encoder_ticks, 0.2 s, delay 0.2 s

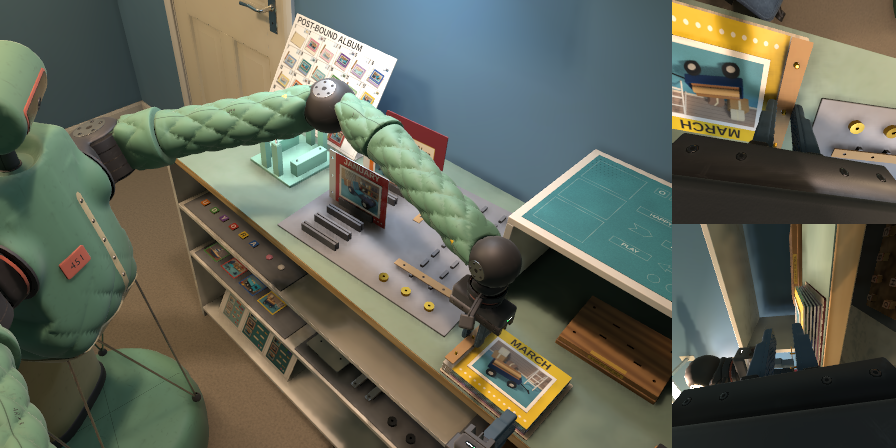R joints 101 42 -123 82 -118 -30 118, 1019 -178 873, 58 81 0, 12 -9 -99, 22. L joints 106 14 -110 66 -70 82 -77, 958 -2 870, 0 0 -100, -82 58 0, 19. Torso joints 460. Base. Camera 822 -704 1758, -14 73 -67, 98 20 1
3203,2525,650,2983,705,1705,3386,22,3252,2212,798,2803,1250,2979,1169,19,460,0,0,2048

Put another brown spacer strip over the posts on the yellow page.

3203,2525,650,2982,705,1704,3387,22,3249,2211,798,2802,1247,2976,1170,0,460,0,0,2048
